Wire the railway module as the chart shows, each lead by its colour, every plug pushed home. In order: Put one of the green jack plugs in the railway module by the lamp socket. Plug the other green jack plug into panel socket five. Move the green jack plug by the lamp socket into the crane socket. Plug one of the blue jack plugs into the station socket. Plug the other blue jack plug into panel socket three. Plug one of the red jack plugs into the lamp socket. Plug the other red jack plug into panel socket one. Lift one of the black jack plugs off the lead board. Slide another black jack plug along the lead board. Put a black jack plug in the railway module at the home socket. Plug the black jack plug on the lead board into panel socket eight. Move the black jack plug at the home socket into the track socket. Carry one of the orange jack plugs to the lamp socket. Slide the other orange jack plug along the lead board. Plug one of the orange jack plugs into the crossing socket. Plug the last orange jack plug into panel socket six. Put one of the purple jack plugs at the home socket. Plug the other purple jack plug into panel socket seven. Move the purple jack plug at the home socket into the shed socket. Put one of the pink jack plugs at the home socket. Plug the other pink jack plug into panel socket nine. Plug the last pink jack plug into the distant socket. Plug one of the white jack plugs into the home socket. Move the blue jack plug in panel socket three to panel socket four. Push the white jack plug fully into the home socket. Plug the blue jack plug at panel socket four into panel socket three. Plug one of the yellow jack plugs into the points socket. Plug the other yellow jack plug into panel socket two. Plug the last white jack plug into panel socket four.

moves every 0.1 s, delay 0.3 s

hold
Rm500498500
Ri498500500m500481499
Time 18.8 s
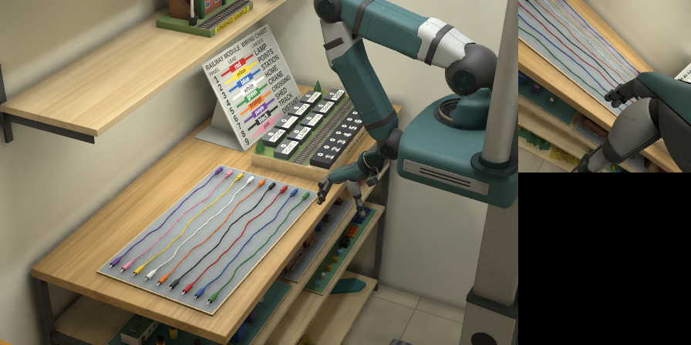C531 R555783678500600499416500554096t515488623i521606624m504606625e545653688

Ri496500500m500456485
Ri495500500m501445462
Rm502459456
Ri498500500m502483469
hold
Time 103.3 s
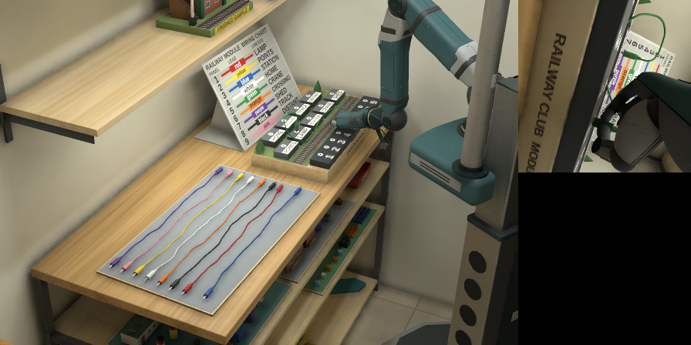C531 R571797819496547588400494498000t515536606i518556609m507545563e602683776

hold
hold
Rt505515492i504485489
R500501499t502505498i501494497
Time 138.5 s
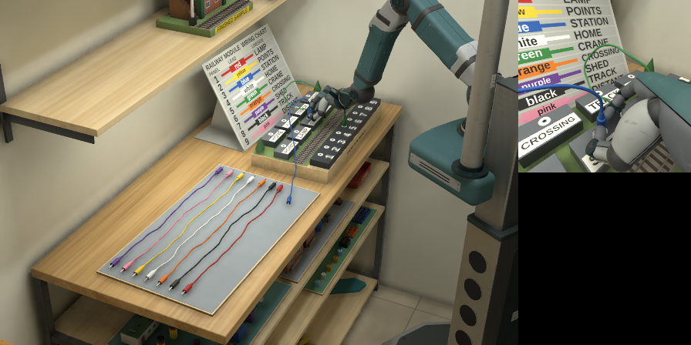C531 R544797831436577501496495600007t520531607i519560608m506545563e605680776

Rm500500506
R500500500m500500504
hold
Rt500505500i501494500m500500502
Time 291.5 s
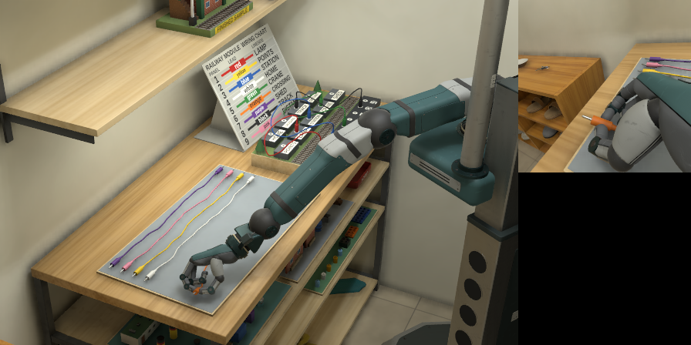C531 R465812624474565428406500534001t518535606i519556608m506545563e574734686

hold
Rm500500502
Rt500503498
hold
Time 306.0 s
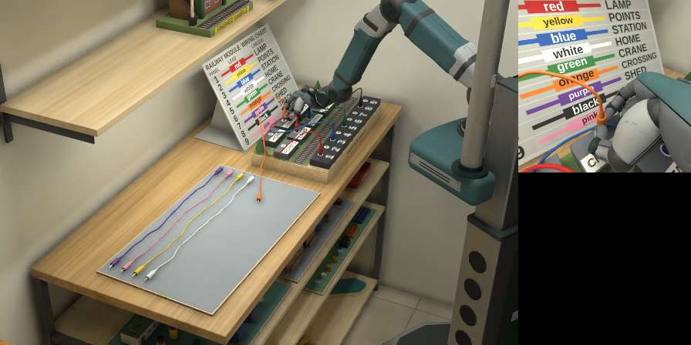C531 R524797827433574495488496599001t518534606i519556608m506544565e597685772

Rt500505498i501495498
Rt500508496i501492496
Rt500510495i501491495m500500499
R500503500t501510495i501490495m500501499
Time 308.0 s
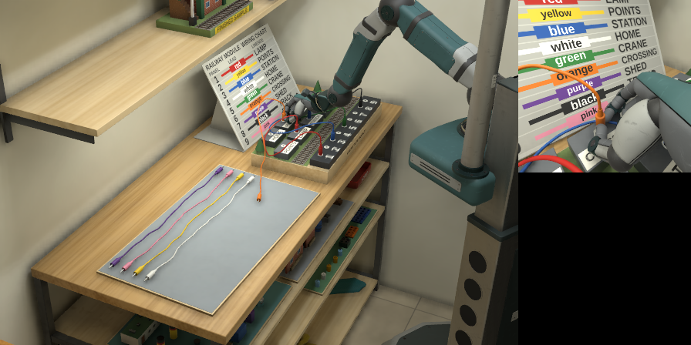C531 R524800828433574496488495599001t519535606i519556608m506545563e596687773

R499508498
R499506499
R499504499
R500503499
hold
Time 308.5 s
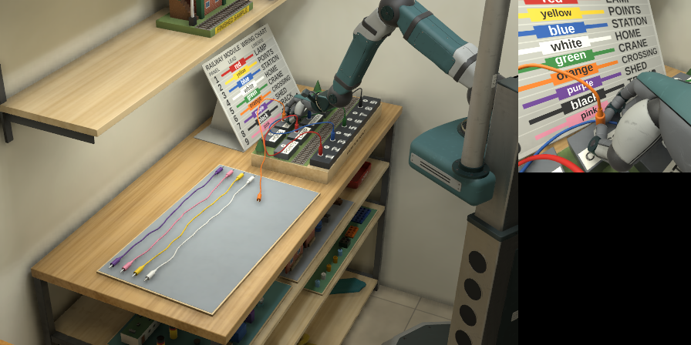C531 R524800828433574495488495599001t519535606i519556608m506545563e596687773

hold
R499503499t501518489i504483488m500500501
R499502499t500509495i502493494m500499505
R499501499t499499499i500504499m500498508
R500499499t499494501i499509500m500499506
R504493500t498493502i498509500m500500506
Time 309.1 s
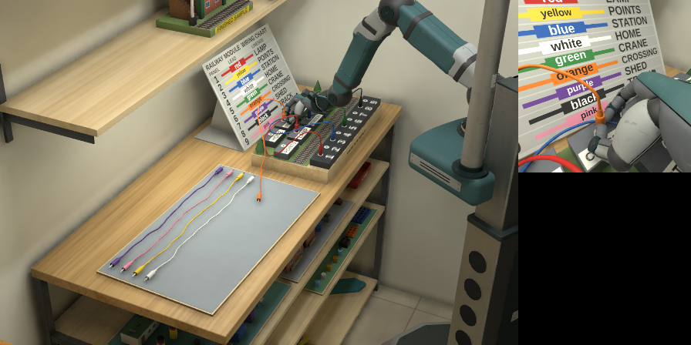C531 R524800828433575495488495599001t519535607i518556608m506545563e596687773

R509488501500501500500t499494501m500500504
R513483501500502500500t500498499i500501500m500500503
R515478501500502500500t500500499
R520469502500503500500
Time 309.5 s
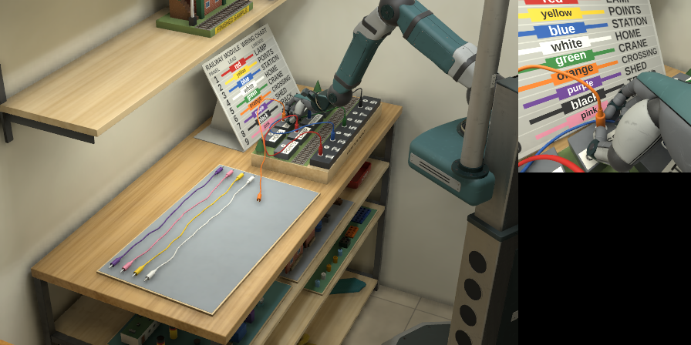C531 R526798828434575496488495599011t517529607i517566608m506543573e597685773

R524461502500503500500
R522454497501501499500
R515452488502498496500
R500457473503491492500
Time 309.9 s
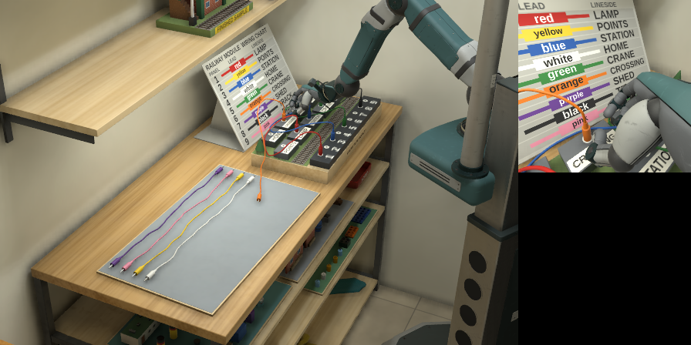C531 R532788828433575498492495600011t517529606i518565608m506543574e605674769

R486464457505484488500
R477476446507478485500
R473487441508475485500
R471497438508474485500
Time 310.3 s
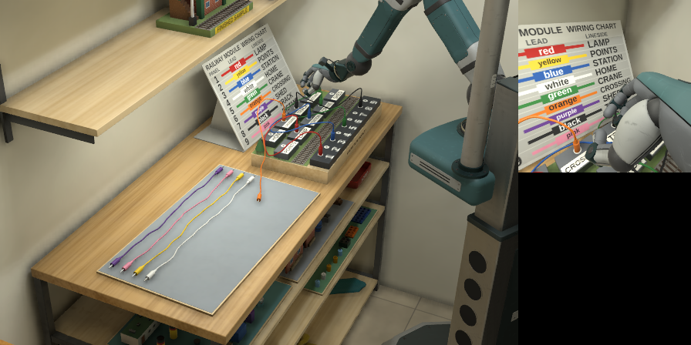C531 R537769821439579496484493598011t517529606i518565608m506543574e613659758

R471503437509473485500
R471507437509472486500
R471512437509472487500
R471517437509472488500
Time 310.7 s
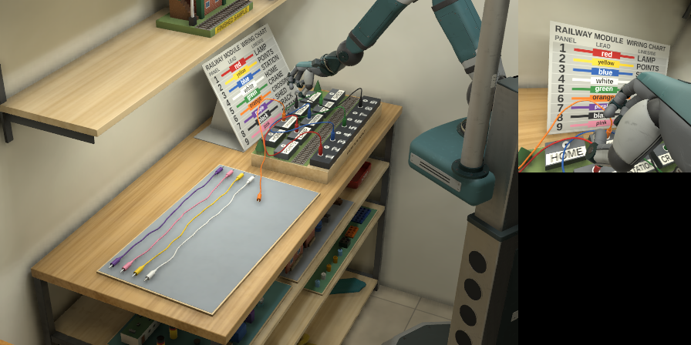C531 R527765797461591488449489586011t517529606i518565608m506543574e613655747

R471520438510472489500
R472522438510472490500
R473524439510472491500
R476529443509475492500
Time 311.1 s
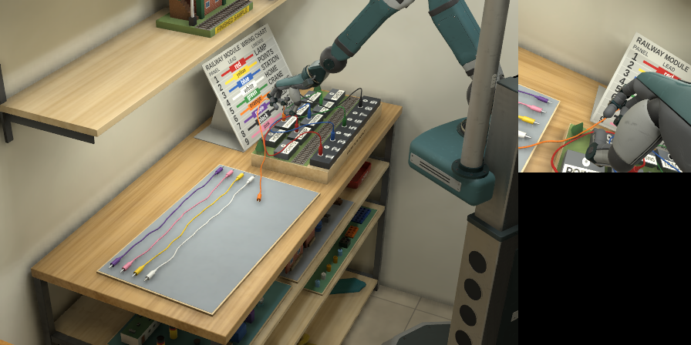C531 R517771773483598490419491558011t517529606i518565608m506543574e605658741

R479534449507478493500
R485538460505484496500
R491541471503490498500
R496542480501495500500
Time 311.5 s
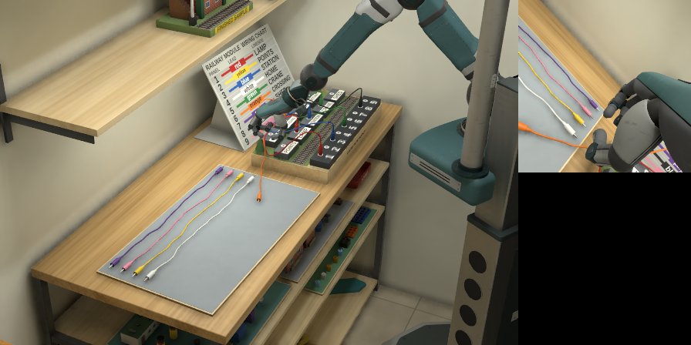C531 R508782751498600500403498523011t517529606i518565608m506543574e594665735

R498541486500497500500
R500527491
hold
hold
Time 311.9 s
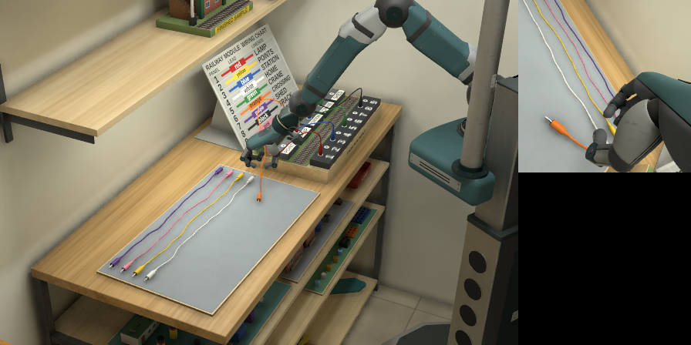C531 R504801741501600504400500510011t517529606i518565608m506543574e584676732

R500499500
R499502499
R499511496497504501500
R500520493494508501500
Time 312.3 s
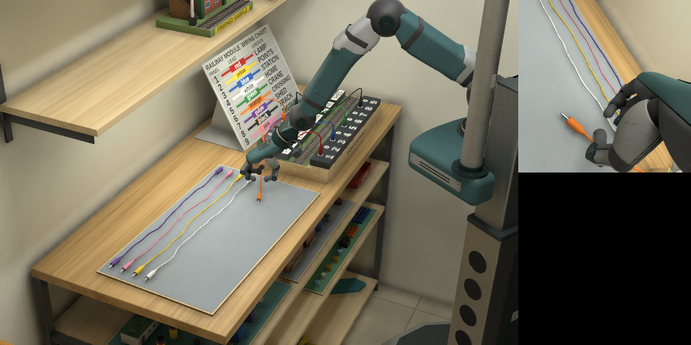C531 R504803740501600504400500509011t517529606i518565608m506543574e582678732

R500524492494508501500
R499522494496505501500
R500518497
R501513499499501500500
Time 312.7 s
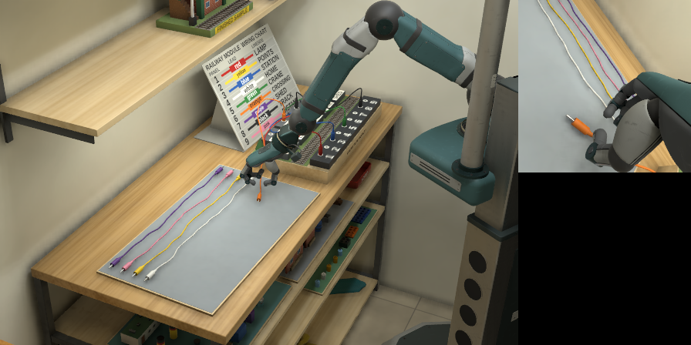C531 R504809738500600498401500516011t517529606i518565608m506543574e579682732

R501507500
hold
R500500500
hold
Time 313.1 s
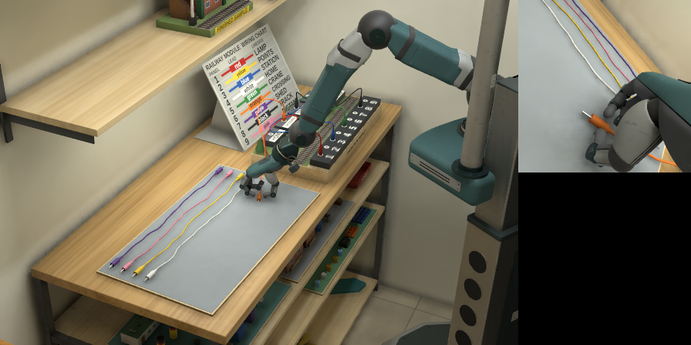C531 R504815736499600495402500519011t517529606i518565608m506543574e577687732

Rt500505500i500495500
hold
Ri500495500
Rt500502500i500495500
Ri501495500
